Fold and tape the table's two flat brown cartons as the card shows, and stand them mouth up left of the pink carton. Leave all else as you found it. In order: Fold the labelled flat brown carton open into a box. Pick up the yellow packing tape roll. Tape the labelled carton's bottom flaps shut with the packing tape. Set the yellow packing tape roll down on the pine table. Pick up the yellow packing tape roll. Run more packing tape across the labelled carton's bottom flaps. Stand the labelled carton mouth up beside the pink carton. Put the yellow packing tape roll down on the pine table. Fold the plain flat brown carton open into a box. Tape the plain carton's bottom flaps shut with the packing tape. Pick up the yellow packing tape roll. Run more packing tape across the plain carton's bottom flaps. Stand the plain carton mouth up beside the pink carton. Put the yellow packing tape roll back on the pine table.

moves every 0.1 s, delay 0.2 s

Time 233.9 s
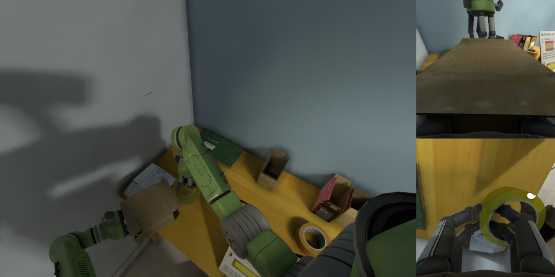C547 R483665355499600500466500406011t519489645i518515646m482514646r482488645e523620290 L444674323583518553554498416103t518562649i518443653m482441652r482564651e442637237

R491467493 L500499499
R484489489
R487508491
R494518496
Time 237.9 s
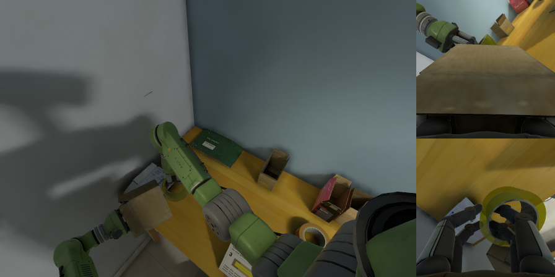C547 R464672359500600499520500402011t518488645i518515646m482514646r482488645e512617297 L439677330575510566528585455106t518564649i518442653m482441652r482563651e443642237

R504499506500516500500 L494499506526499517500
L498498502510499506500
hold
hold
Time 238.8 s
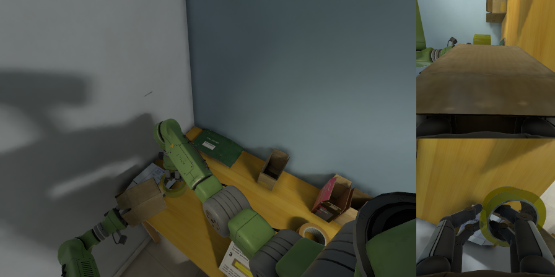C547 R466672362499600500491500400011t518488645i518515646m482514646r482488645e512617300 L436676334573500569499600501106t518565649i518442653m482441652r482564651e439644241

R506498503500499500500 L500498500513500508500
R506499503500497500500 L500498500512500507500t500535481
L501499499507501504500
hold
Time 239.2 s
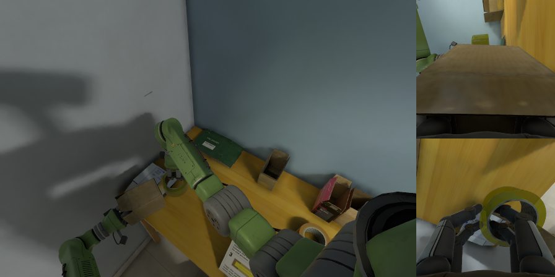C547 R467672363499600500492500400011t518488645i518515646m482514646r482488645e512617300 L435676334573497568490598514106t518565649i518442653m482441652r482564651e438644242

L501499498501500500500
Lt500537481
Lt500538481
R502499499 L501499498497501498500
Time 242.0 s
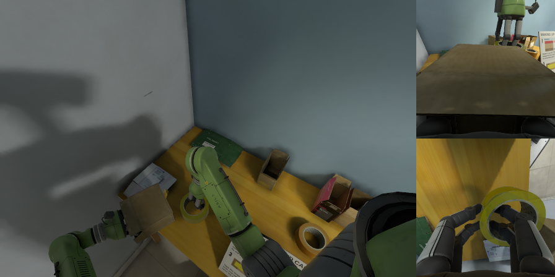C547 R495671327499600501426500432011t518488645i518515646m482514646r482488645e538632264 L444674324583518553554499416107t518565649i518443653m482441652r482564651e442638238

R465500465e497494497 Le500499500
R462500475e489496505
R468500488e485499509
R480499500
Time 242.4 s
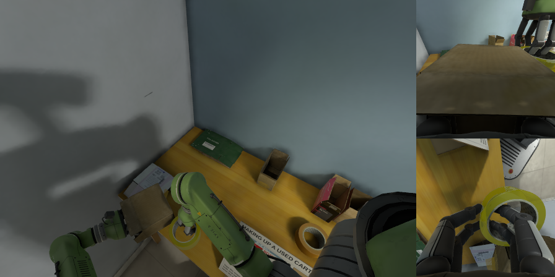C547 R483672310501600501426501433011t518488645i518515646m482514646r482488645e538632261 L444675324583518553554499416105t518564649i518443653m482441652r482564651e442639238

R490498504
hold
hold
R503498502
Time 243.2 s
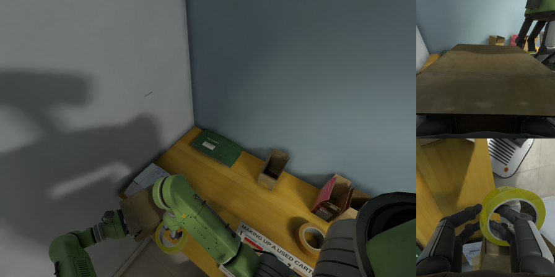C547 R477672310500600500427500432011t518488646i518515646m482514646r482488645e535631263 L444674324583518553554498416107t518565649i518442653m482441652r482564651e443639237

R516498510
R520498508
R523499508
R521499516 Lt500535481
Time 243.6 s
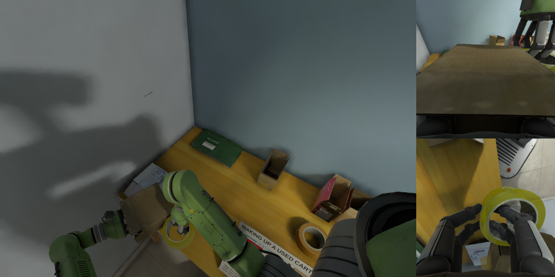C547 R484672314500600500427500432011t519488645i518515646m482514646r482487645e538631262 L444674324583518553555498416107t518565649i518442653m482440652r482563651e443639237

R517499527
R508499534
R499499534
R491499524
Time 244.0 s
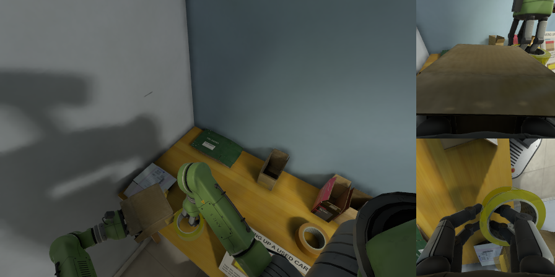C547 R492672323500600500427499432010t519488645i518515646m482514646r482488645e536630266 L444674324583518553554499416105t518563649i518443653m482441652r482564651e442639238

R486498514
R484498514 Lt501538481
R483498520
R483499525
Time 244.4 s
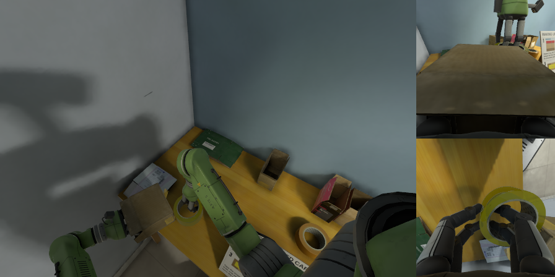C547 R488672333501600500427500432010t519488646i518514646m482514646r482488645e531629274 L444674323583518553554499416104t518563649i518443653m482441652r482564651e443639237

R483499526
R483498525
R483498525
R483498524
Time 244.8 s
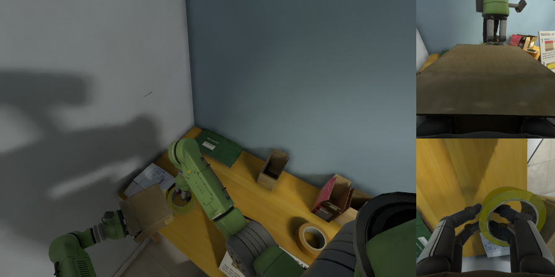C547 R480672344501600499427500432010t519488646i518514646m482513645r482487645e523627285 L444674323583518553554499416107t518565649i518442653m482440652r482563651e442639237

R484498524 Lt500535481
R483498525
R484498525
R490498522
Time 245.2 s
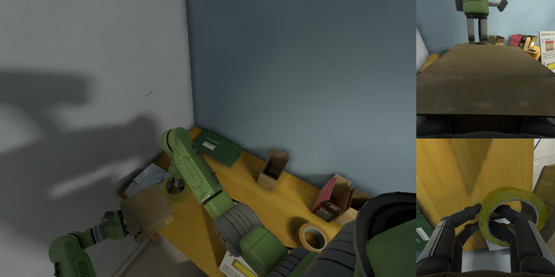C547 R473672355501600499426500432010t519488646i518514646m482513645r482487645e516622295 L444674323583518553554499416106t518564649i518443653m482441652r482564651e443639237

R495498519
R488498517 Lt500538481
R476498516
R467498509 Lt500538481
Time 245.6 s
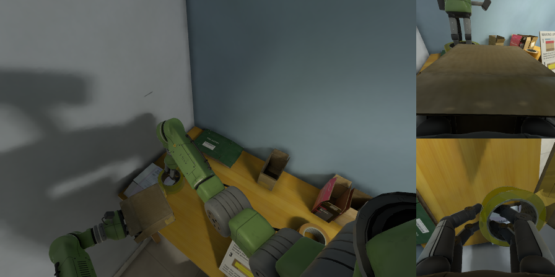C547 R468672365501600499427500432010t519488646i518514646m482514646r482487645e511617303 L444674323583518553554499416104t518563649i518443653m482441652r482564651e443639237

R466498500 L500500499
R473498489
R481498482
R486498483
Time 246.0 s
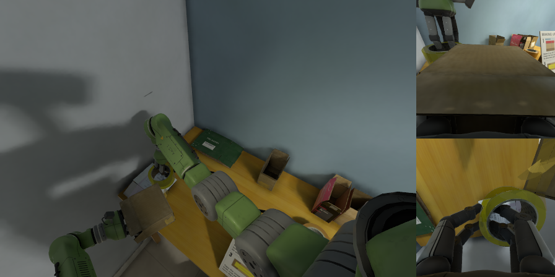C547 R456672368501600499427500432010t519488646i518514646m482514646r482487645e503611307 L444674323583518553554499416107t518565649i518442653m482441652r482563651e443639237

R487499485 Lt500535481
R485500485
R485500488t499530482i501458471m501459470r501540475
R489500495499500500500
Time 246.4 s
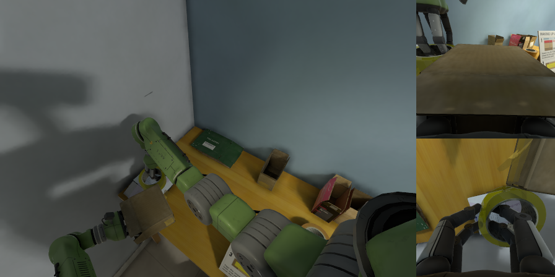C547 R448672363500600501426501432011t519487646i518514646m482513645r482487645e500611305 L444675323583518552554499416107t518565649i518443653m482441652r482564651e443639237

R495500503499501500500 L500498501499501502500
R505500506501503497500 L499495500493509513500
R515499505503506494500 L497492500488517525500
R518500503503507493500 L497490502487520531500
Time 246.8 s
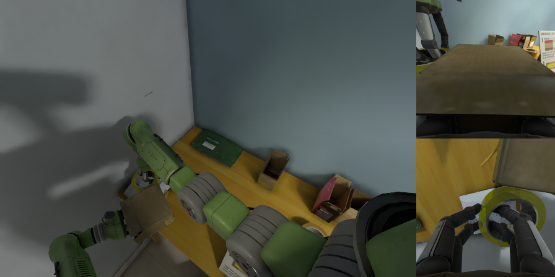C547 R443672361501600500426501433010t518487646i518514646m482513645r482487645e497608305 L444675323583519552553499415106t518565649i518443653m482441652r482564651e443639237

R519501503502508492500 L499491502488521533500
R519501502500508492500 L500492503491521534500
R520501501499507492500 L502493503493521533500
R521501501499507491500 L505493503496521533500
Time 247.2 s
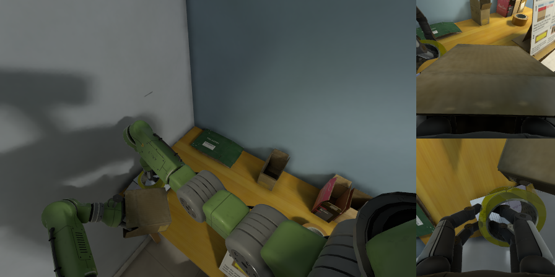C547 R450673363513599503420512441010t518487646i518514646m482513645r482487645e496607306 L442672323573566518525500403106t518565649i518443653m482441652r482564651e439631248

R521501500498508491500 L507494503499521533500e512491512
R520500499496507492500 L508496502502520532500e515495505
R519501498496505494500 L507498501503517528500e515499500
R512500498497503496500 L505498500502510517500
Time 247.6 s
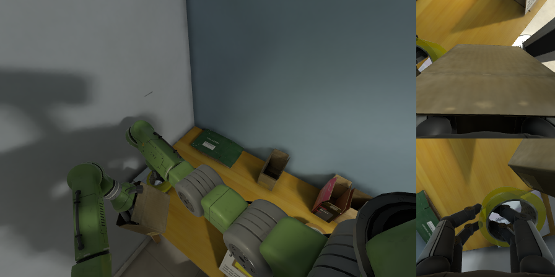C547 R459674364526597498416521450011t518487646i518514646m482513645r482487645e495603309 L443671324534594498494500400106t519565649i518443653m482441652r482564651e444627252

hold
hold
R501499499 L500500499
R502498499
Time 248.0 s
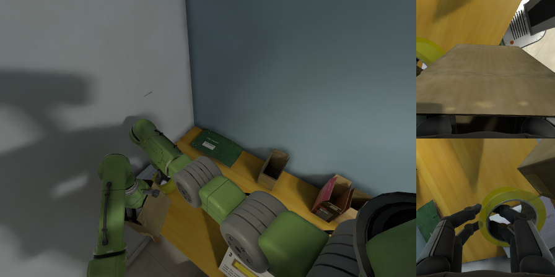C547 R462675364531595494416524452011t518487646i518514646m482513645r482487645e494600311 L443671324513599497482499402106t519565649i518443653m482441652r482564651e446627252

hold
hold
hold
hold
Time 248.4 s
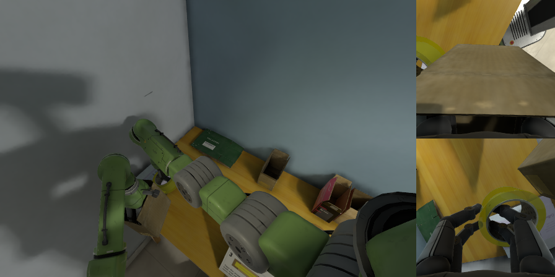C547 R463675364531595494416524452011t518487646i518514646m482513645r482487645e495601311 L443671324513599497482500402106t519565649i518443653m482441652r482564651e446627252

Ri501459471m501459470r501540474
R502498498
hold
hold
hold
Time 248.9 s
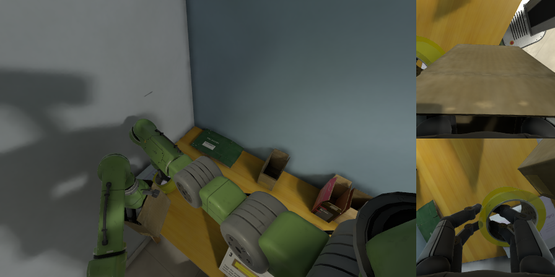C547 R463674364531595494416524452011t518487646i518514646m482513645r482487645e495601311 L443671324513599497482500402106t519565649i518443653m482441652r482564651e446627252

R513499512
R526499524500498501500
R535503521499491504500
R539509512499483507500e534537490
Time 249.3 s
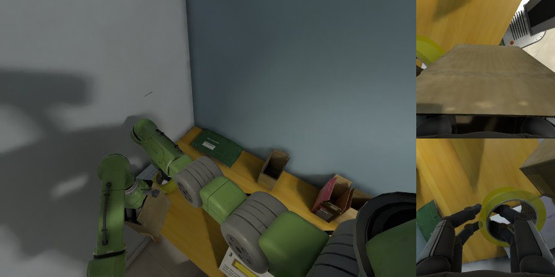C547 R467675368531595494416524451011t518487646i518514646m482513645r482487645e497600314 L443671324513599497482500402106t519565649i518443653m482441652r482564651e446627252

R544513507499479509500 L502499499501497494500
R548513508498476510500 L501500500503491481500
R552515509498473510500 L500501502505486471500
R555517511498473509500 L500502502505485467500
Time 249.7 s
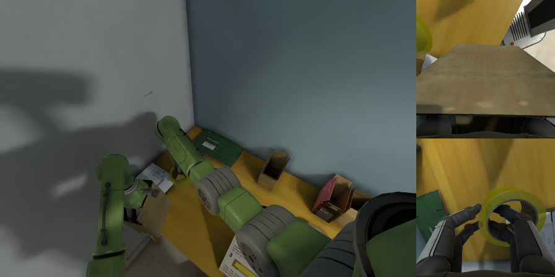C547 R483679373521598498429514431010t518487646i518514646m482513645r482487645e513616308 L443671324521598499485502401106t519565649i518443653m482441652r482564651e444627251

R554521512498473509500 L500502500505484467500
R548523511498473510500 L502502497505484467500
R536527507498478508500 L504503492506484466500
R520532503499488505500 L506503488506484466500
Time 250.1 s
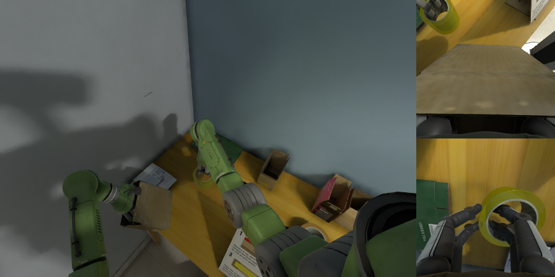C547 R506688379506600501462503408010t518487646i518514646m482513645r482487645e529624305 L445672326563576515512510401106t519565649i518443653m482441652r482564651e440629247

R508531500 L506503485505484467500
R501521499 L507503484505484467500
R499511499501500499500t500518491i501474487m501474486r501524488 L506503486504487473500
Rt500502499i500497499m500497499r500503499 L504502492502494486500
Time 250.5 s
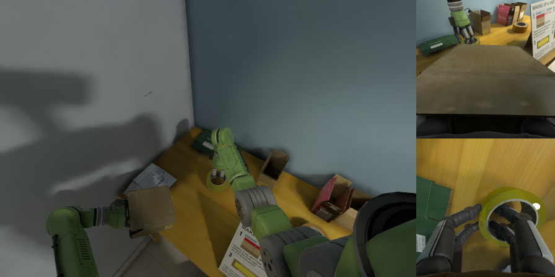C547 R514700381499600499477499403010t518487646i518514646m482513645r482487645e532625306 L447672323584541535536506407106t518565649i518443653m482441652r482564651e441633240

Rt500499500i500501500m500501500r500499500 L502500498501499496500
Rt500498500i500501500m500501500r500499500
Rt500498500i500501500m500501500r500499500
Rt500498500i500501500m500501500r500498500
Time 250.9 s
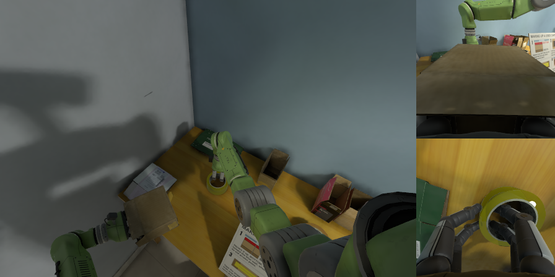C547 R514703381500600500477500403014t519486646i518516646m482515646r482485646e532626307 L449672320586518547548499412106t518565649i518443653m482441652r482564651e444635236

Rt500492500i500507500m500508500r500492500
Rt500492500i500509500m500511500r500491500
Ri500507500m500508500r500493500
Rt500497500m500503500
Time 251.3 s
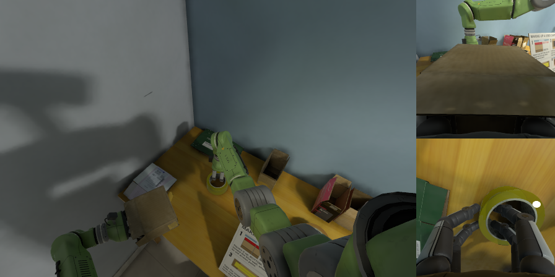C547 R513703381500600500477500403024t519480646i518520647m482520646r482480646e532626307 L449672320587518547548499412106t518565649i518443653m482441652r482564651e443635236

hold
hold
R501496499t500495500i500505500m500505500r500495500
R501490499
R500481499
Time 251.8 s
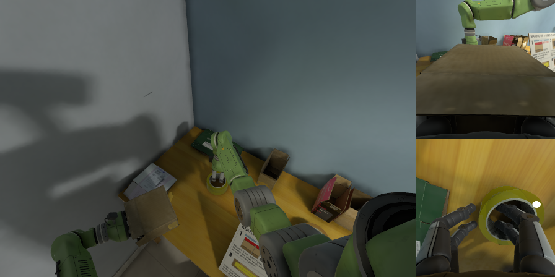C547 R513703381500600500477500403034t519475646i518525647m482525646r482475646e532626307 L449672320587518547548499412106t518565649i518443653m482441652r482564651e443635236

R500472499
R500468495500503500500
R500471488499510500500
R498478472499519500500
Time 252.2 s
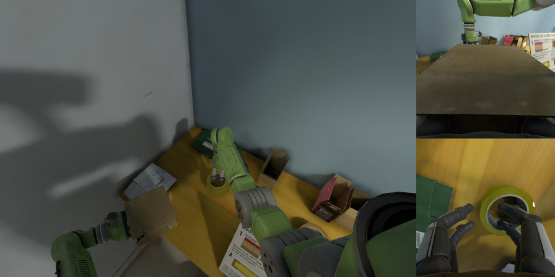C547 R513694381500600501477501403043t519470646i518530647m482530646r482470646e532625305 L449672320587518547548499412106t518565649i518443653m482441652r482564651e443635236

R495486449499526500500
R494492435499531500500
R495495435499533500500
R495497439499533500500
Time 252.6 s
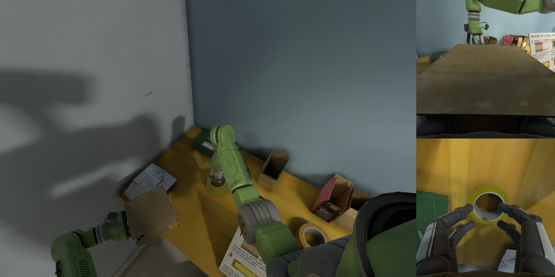C547 R512685365500600501448501415044t519470646i518530647m482530646r482470646e534632287 L449672320587518546547498412106t518565649i518443653m482441652r482564651e443635236

R494499440498533500500
R494499441498533500500
R494498440498533500500
R492498439498532500500
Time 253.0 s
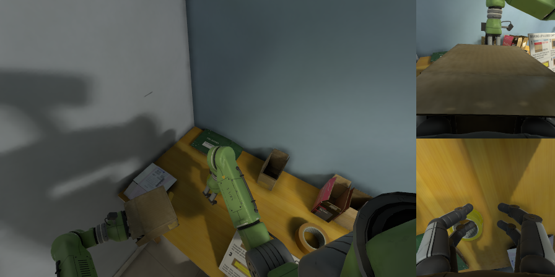C547 R510684342500600502417501445044t519470646i518530647m482530646r482470646e538636271 L449672320587518547548499412106t518565649i518443653m482441652r482564651e443635237

R488498441499532500500
R483499446499532500500 Lt499536481
R477500453498531500500
R469500461498529500500
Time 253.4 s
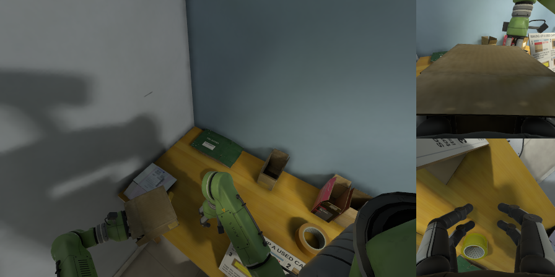C547 R506682317500600501400500490044t519470646i518530647m482530646r482470646e546639253 L449672320587518546547499412106t518565649i518443653m482441652r482564651e443635237

R461500469499526501500
R455500472499525501500
R451500474499525501500 L500500499
R458500479499521501500 Lt500535481
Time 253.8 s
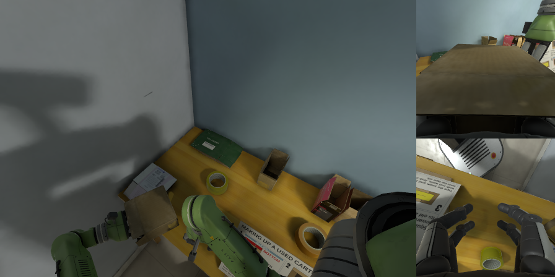C547 R492682300501600501406500533044t519470646i518530647m482530646r482470646e549641252 L449672320587518547548499412107t518565649i518443653m482441652r482564651e443635237

R478500488499511501500
Lt500534481
hold
hold
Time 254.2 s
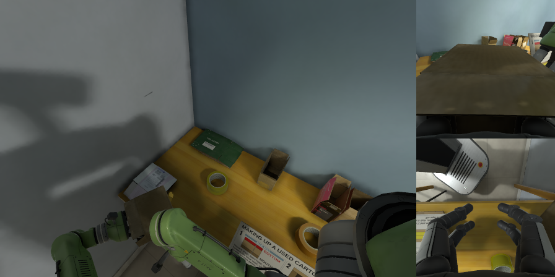C547 R477682291501600500419500558044t519470646i518530647m482530646r482470646e542643257 L449672320587518547548498412106t518565649i518443653m482441652r482564651e444635237

Lt499537481
Lt499538481
R499500500 Lt500539481
hold
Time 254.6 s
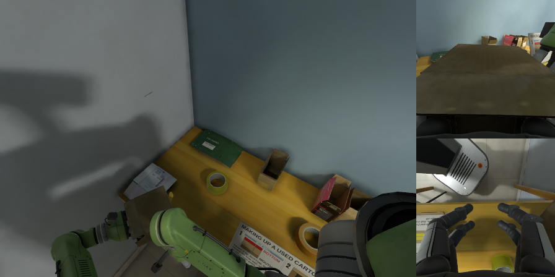C547 R476682291500600500419500558044t519470646i518530647m482530646r482470646e541643257 L449672320587518547548499412103t518562648i518443653m482442652r482564651e443635237

Lt500538480
hold
hold
R496500506
R494500512
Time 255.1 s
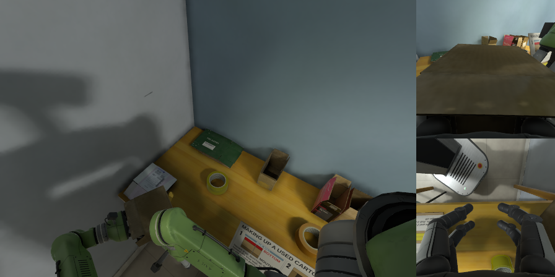C547 R476682292500600500419500558044t519470646i518530647m482530646r482470646e541643257 L449672320587518547548499412107t518566649i518443653m482441652r482564651e443635237

R503499513500498500500
R514499511500494500500 Lt500536481
R522499513500486500500
R527499516500476500500
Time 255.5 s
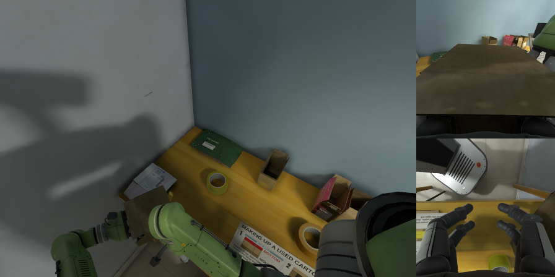C547 R476682296500600500417500556044t519470646i518530647m482529646r482470646e540643258 L449672320586518547548499412107t518565649i518443653m482441652r482564651e444635237

R528500521501463500500
R525500525501452500500 Lt500535481
R516500528500447500500m500502501
R507500531500445499500m500501500
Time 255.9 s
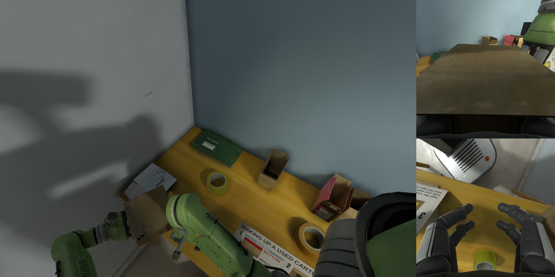C547 R485682303500600500403500524044t519470646i518530647m482529646r482470646e543642257 L449672320586518547548499412107t518565649i518443653m482441652r482564651e443635237

R497500531501446499500
R490499530501450500500m500499500
R486498528501469500500
R485498527501489500500
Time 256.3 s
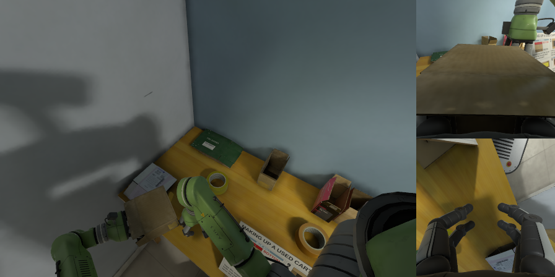C547 R489683316500600499416500446044t519470646i518530647m482530647r482470646e539638261 L449672320587518547548499412107t518565649i518443653m482441652r482564651e443635237

R485499526
R485499526 Lr500547470
R485499526501499500500m500502500e483489522 Lt499534482e500501500
R485499527501496501500
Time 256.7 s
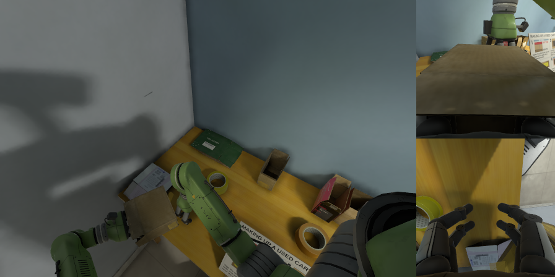C547 R482683330500600499435500424044t519470646i518530647m482529647r482470646e529635274 L449672320587518547548499412107t518565649i518443653m482441652r482564651e443635237

R483499529501492501500
R482499531501488500500m500502500
R480498532501483500500m500502500 Lt500533482
R479499532501478500500m500502500
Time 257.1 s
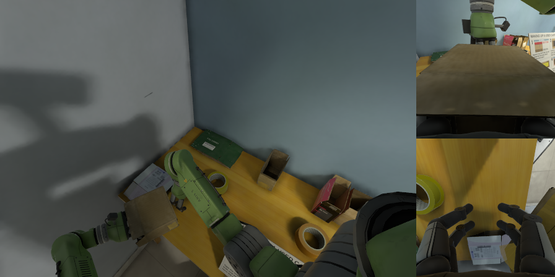C547 R475683343500600499442499419044t519470646i518530647m482529647r482470646e521631285 L449673320586518547548499412107t518565648i518443653m482441652r482564651e443636237

R479499528501467501500
R478498522501457501500m500502500
R476498514501452501500 Lt500537482
R472498507501450501500 Lt500538482
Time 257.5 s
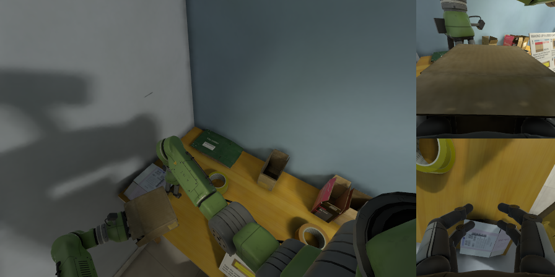C547 R466683356500600499480499402044t519470646i518530647m482531647r482470646e512623296 L449673320586518547548498412103t518562648i518443653m482441652r482564651e444636236

R470499498501450501500m500499500
R470499490501454501500 Lt500537481
R475500486501470501500
R479500485501487501500
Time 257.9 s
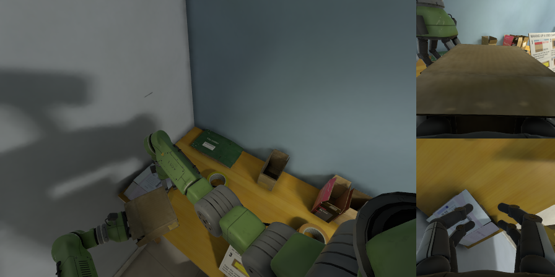C547 R455683359500600499544499410044t519470646i518530647m482531647r482470646e505617300 L449673320587518547548499412107t518566649i518443653m482441652r482564651e444636236

R482501486501496500500 Lt500535481r500546470
R484500489m500503500
R488500498m500504500 Lt500534481
R494499511t500497500i500502500m500507500r500497500 Lt500534482
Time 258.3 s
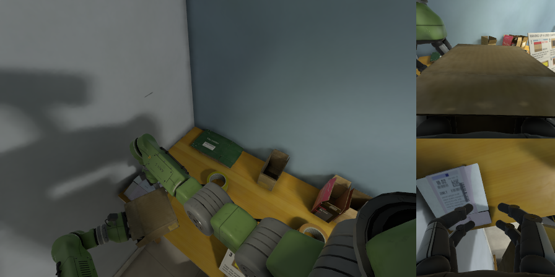C547 R444683354500600499568500427044t519470646i518530647m482528647r482470646e498613300 L449673319587518546547498412106t518566648i518443653m482441652r482564650e444636236

R511490524t500494500i500506500m500508500r500494500 Lr500547470
R528479533t500494500m500505500 Lt500536481
R536476534 Lt500535481r500547470
R534478529
